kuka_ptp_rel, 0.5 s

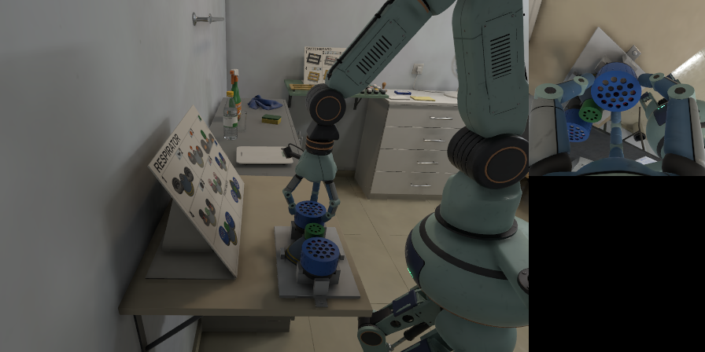R joints -12 6 129 -2 36 169, 334 72 94, 1 1 -100, -91 -42 -1, 71, tips 0 -44 147, 37 21 146, -39 20 147. Torso joints 264. Base. Camera 322 717 499, 18 -87 -46, -98 -21 3

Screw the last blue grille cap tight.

PTP_REL {A1 -0.01, A2 -0.26, A3 -0.09, A4 0.06, A5 0.37, A6 -1.99}
GRIP(77.4)
SET_thumb({thumb_x 0.0, thumb_y -2.8, thumb_z 0.4})
SET_index({index_x 2.5, index_y 1.5, index_z 0.2})
SET_middle({middle_x -1.7, middle_y 1.0, middle_z 0.4})
